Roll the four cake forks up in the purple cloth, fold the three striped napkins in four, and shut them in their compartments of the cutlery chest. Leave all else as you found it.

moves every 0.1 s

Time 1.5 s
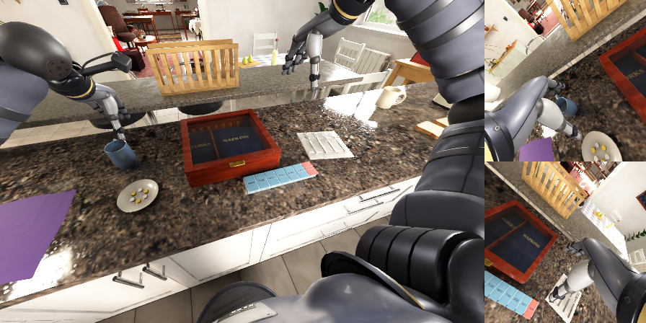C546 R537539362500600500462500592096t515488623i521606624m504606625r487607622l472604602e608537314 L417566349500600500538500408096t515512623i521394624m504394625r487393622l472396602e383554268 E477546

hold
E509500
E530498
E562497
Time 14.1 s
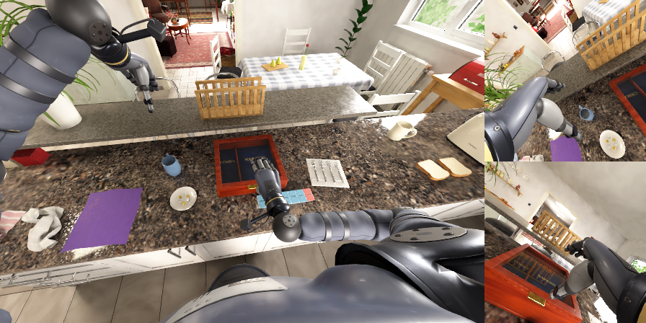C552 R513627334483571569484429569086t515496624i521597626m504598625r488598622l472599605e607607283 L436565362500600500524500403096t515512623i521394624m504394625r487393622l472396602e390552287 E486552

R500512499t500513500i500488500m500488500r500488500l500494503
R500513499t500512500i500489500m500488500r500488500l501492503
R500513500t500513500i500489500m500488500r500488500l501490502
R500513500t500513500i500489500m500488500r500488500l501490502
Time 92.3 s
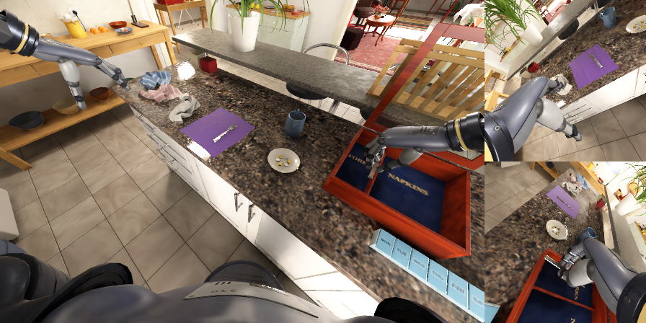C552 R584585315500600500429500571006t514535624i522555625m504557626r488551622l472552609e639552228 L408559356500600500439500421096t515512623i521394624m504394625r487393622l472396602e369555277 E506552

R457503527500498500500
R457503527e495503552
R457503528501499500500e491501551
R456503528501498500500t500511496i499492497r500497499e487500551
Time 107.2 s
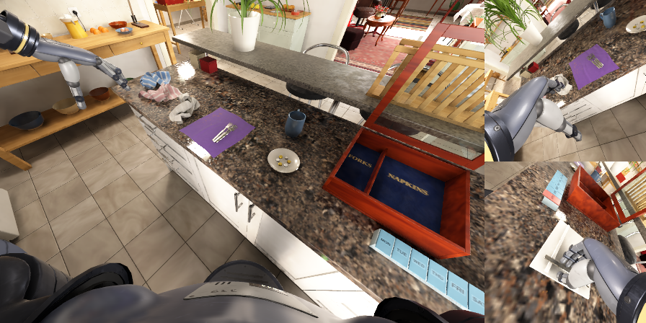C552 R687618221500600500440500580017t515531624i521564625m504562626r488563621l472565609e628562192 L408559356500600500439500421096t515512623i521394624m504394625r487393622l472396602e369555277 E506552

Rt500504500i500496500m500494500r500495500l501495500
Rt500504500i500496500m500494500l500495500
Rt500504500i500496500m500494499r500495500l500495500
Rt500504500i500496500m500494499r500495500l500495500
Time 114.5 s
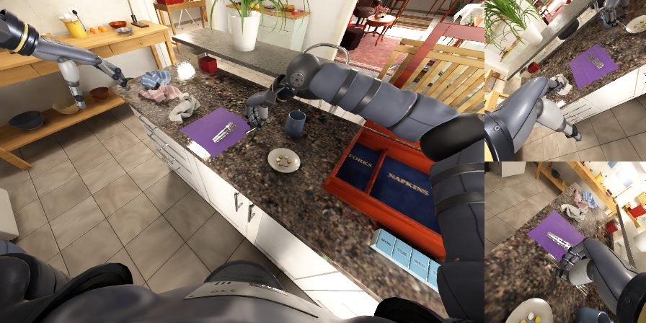C552 R510591363500600500423500564005t515535625i521557625m504554625r488551621l472553609e598553303 L408559356500600500439500421096t515512623i521394624m504394625r487393622l472396602e369555277 E506552

R458504527501498500500e455501522
R459508527e454503518
R460513526500499500500e454506514
R462520526e453509511
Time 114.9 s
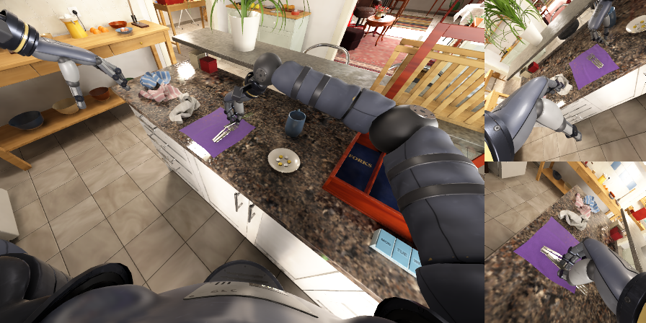C552 R492595374500600500422500562005t515535625i521557625m504554625r488551621l472553609e577554312 L408559356500600500439500421096t515512623i521394624m504394625r487393622l472396602e369555277 E506552

R465526525
R471533521
R477537518
R486535511t499515495m501493496r501500500
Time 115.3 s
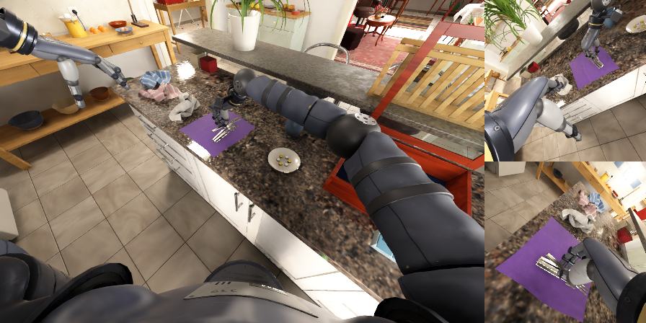C552 R480609383500600499422501562005t515535625i521557625m504554625r488551621l472553609e558560314 L408559356500600500439500421096t515512623i521394624m504394625r487393622l472396602e369555277 E506552

R494527505
R500515502
hold
R501500500
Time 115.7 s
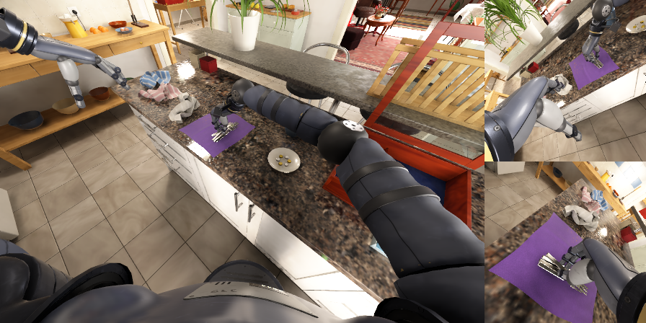C552 R479614384500600500422500562005t515535625i521557625m505554625r489552621l472553609e555564313 L408559356500600500439500421096t515512623i521394624m504394625r487393622l472396602e369555277 E506552

hold
hold
R500501500
hold
R500502499
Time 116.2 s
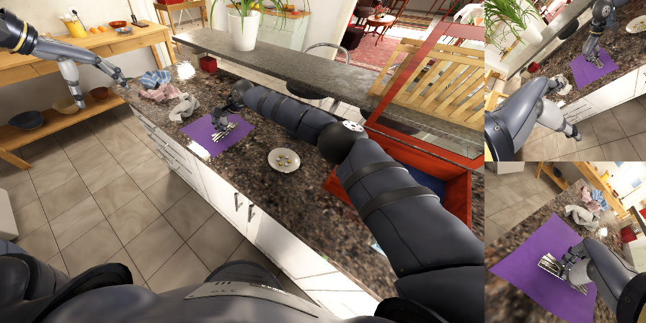C552 R479615384500600500422500562005t515535625i521557625m505554625r489552621l472553609e555564313 L408559356500600500439500421096t515512623i521394624m504394625r487393622l472396602e369555277 E506552

R500503499
R500503500
R500503500
Rt500515495m500492496r499500500
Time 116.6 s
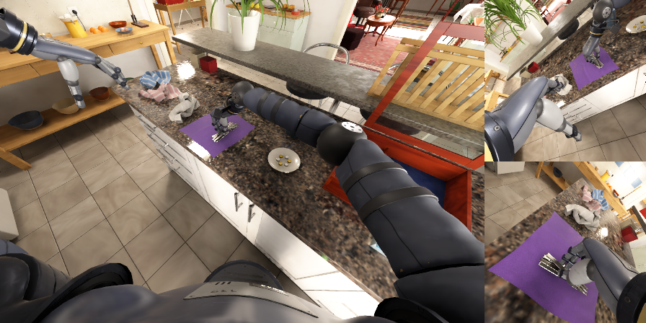C552 R479616384500600500422500562005t515535625i521557625m505554625r489552621l472553609e554565313 L408559356500600500439500421096t515512623i521394624m504394625r487393622l472396602e369555277 E506552

R500501500
R501501500
hold
Rr500499499
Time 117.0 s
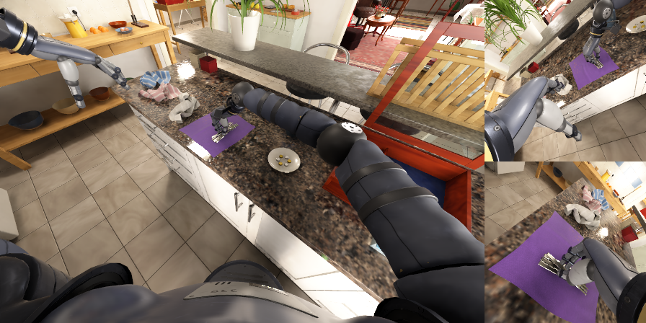C552 R479617384500600500422500562005t516535625i521557625m504554625r488552621l472553609e555565313 L408559356500600500439500421096t515512623i521394624m504394625r487393622l472396602e369555277 E506552

R500500500
Rt499511496i499495498m500494497r500499500
Rt500504499i500498500m500498499
Rt500499500i500501500m500501500r500501501l500501500
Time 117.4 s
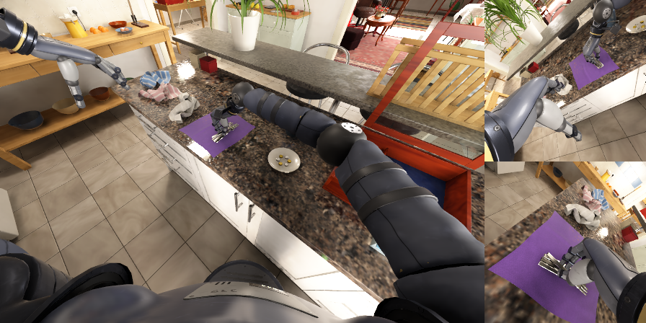C552 R479617384500600500422500562006t516535625i521557625m504554625r487551621l472553609e554565313 L408559356500600500439500421096t515512623i521394624m504394625r487393622l472396602e369555277 E506552

Rt500498500i500502500m500502500r500503500l500503500
Rt500497500i500504500m500504500r500505500l500504500
Rt500496500i500505500m500504500r500505500l500505500
Rt500491499i500510500m500512500r500510500l500512500
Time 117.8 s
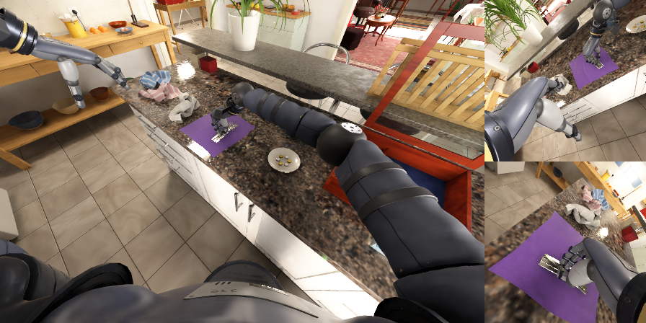C552 R479617384500600500422500562012t516532625i521561625m504557625r487556621l472556609e554565313 L408559356500600500439500421096t515512623i521394624m504394625r487393622l472396602e369555277 E506552

Rt499493499i500507500m500512500r500509500
Rt499496499r500510500l500508500
Rm500503500r500507500l500506500
Rr500504500
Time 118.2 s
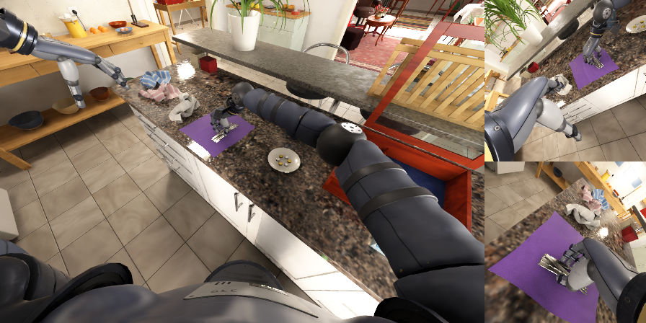C552 R479617384500600500422500562028t515525624i521568625m504569625r487567621l472567609e554565313 L408559356500600500439500421096t515512623i521394624m504394625r487393622l472396602e369555277 E506552

Rm500499500
hold
hold
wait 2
R501494499
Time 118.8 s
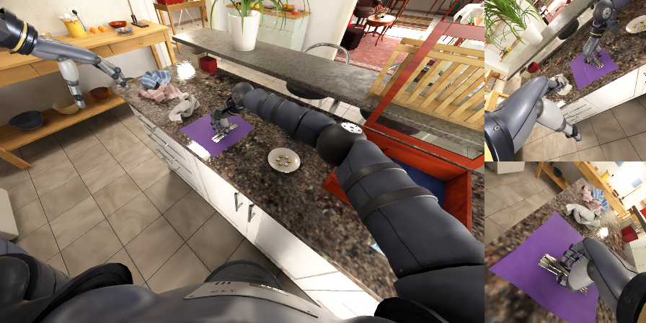C552 R479617384500600500422500562027t515525624i521568625m504568625r487568621l472570609e554565313 L408559356500600500439500421096t515512623i521394624m504394625r487393622l472396602e369555277 E506552

R502487499
R502480498e505487502
R503476497e508485501
R504473498e507486501
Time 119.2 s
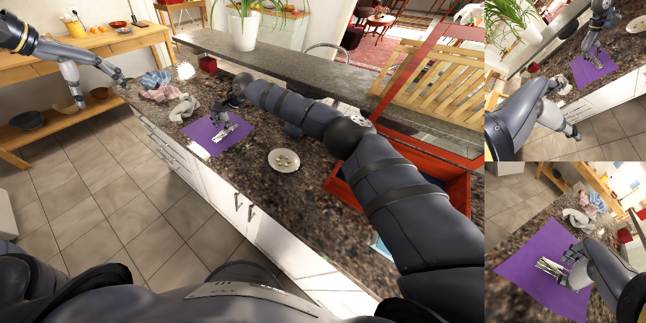C552 R480608383500600500422500562027t515525624i521568625m504568625r487568621l472570609e557561314 L408559356500600500439500421096t515512623i521394624m504394625r487393622l472396602e369555277 E506552

R504474498e506486501
R502478498
R502485499500499500500
R501492499
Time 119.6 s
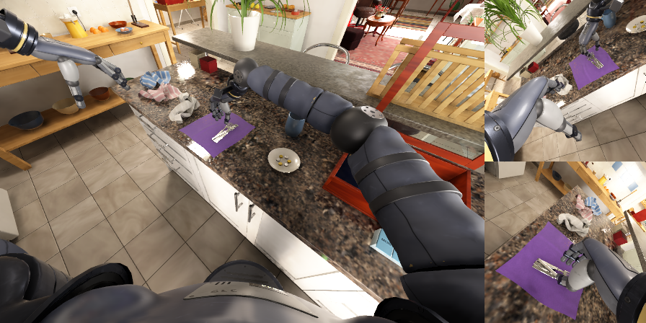C552 R481599382500600501421500561027t515525624i521568625m504568625r487568621l472570609e559556314 L408559356500600500439500421096t515512623i521394624m504394625r487393622l472396602e369555277 E506552

hold
hold
hold
R508493496t500491500i500509500m500509500r500509500l500509500 L503500499500502500500t500492501i500508501m500508500r500508500l500506503
R516484492t500486500i500514500m500514500r500513500l500514500 L505500499500504500500t500489501i500512501m500512500r500512500l500509505
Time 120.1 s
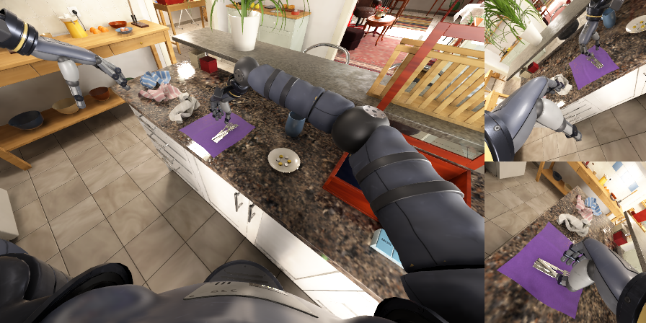C552 R482598381500600500421500561030t515524624i521569625m504569625r487570622l472572609e561556314 L408559356500600500438500421096t515511623i521396625m504395625r488395622l472397603e369555277 E506552

R527475487r500513500 L509499498500506500500t500488501i500513501m500512500r500512500
R534472481r500507500 L512499498500508500500t500488500i500511500m500512500r500512500l501506503
R540477477 L513499498500509500500t500488500i500512500m500512500r500512500l501508503
R543483475e550492486 L512500498500509500500t500487500i500511500m500512500r500512500l501510502
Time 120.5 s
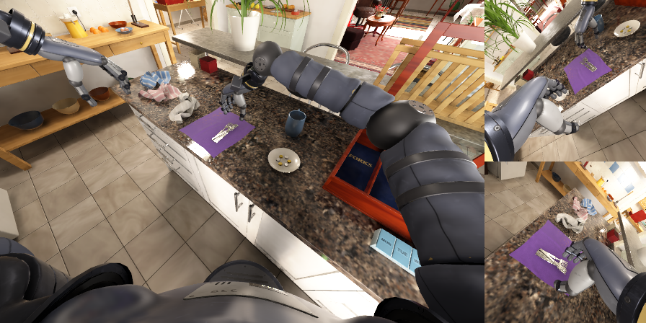C552 R495588374500600501421499562055t515512624i521581625m504582625r487582622l472584609e578552312 L412559355500600500430500429068t515495624i521413626m504411625r488411622l472407608e370556279 E506552

R544490474e549495483 L511500497500509500500t500487500i500511500m500512500r500512500l500510501
R545494473e547498480 L512500497500509500500t500489500i500512500m500512500r500512500l500512500
R545496472e547501476 L512500498500509500500t500490500i500511500m500512500r500512500l499512500
R546496473e544501474 L511499498500509500500t500492500i500506500m500505500r500505500l500506500
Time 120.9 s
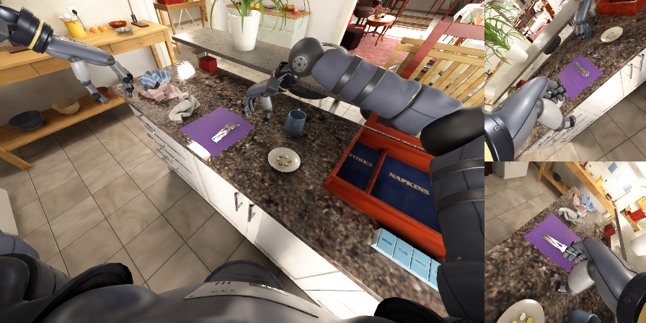C552 R515584362500600501421499562055t515511624i521582625m504582625r487582622l472584609e599550303 L417559354500600500421500439039t515481624i521427626m504426625r488426622l473422609e372556282 E506552

R546496473e542502471 L512499498500509500500t500498500i500504500m500504500r500504500l500505500
R545497472e539502469 L512500497500508500500t500497500l500503500
R545496473499499500500e536501467 L511500498500508500500t500494498i500505499m500504499
R545496473 L511500498500509500500t500498500i500500499m500501500l500502500
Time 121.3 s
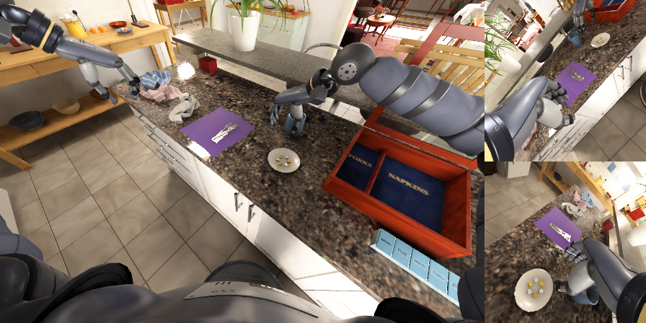C552 R534583351500600501421499561055t515511624i521582625m504582625r487582622l472584609e616551289 L422559353500600500414500449030t515476624i521432625m504431625r488430622l472427609e373557286 E506552

R545496473 L512500498500509500500i500499500
R545496473 L512500498500509500500
R545496473 L512500497500509500500
R545495474 L511500497500509500500
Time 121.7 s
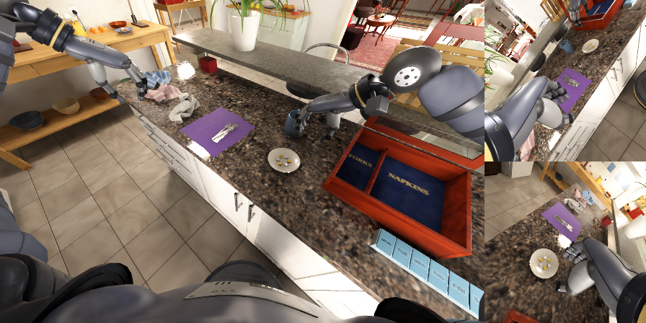C552 R554581339500600501421499561055t515511624i521582625m504582625r487582622l472584609e629552271 L427559352500600500408500462030t515475624i521431625m504431625r488430622l472428609e376557289 E506552

R544496474 L511500498500509500500
R543496474 L511500498500508500500
R535496479 L509500498500507500500
R525498485499499500500 L506500499500505500500
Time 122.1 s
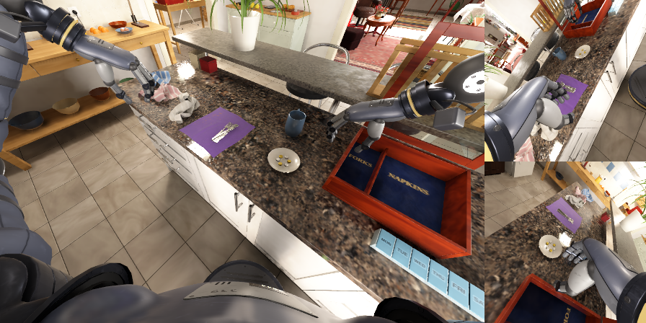C552 R571579328499600501421499561055t515511624i521582625m504582625r487582622l472584609e636553253 L432559351500600500404500474030t515475624i521431625m504431625r488430622l472428609e378558293 E506552

R513499492 L503500500
hold
hold
hold
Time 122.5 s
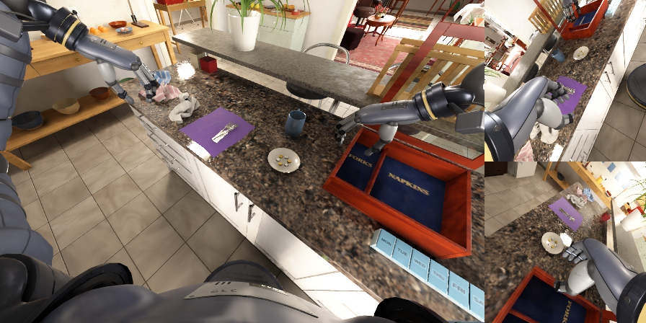C552 R575579326499600500420500560055t515511624i521582625m504582625r487582622l472584609e637553249 L433559351500600500403500475030t515475624i521431625m504431625r488430622l472428609e379558293 E506552

Re500497500 L500499500
R500495500e500492500 L500495500
R500487500e500485499 L500487500e500486500
R500479500e500478499 L499480499e500479500
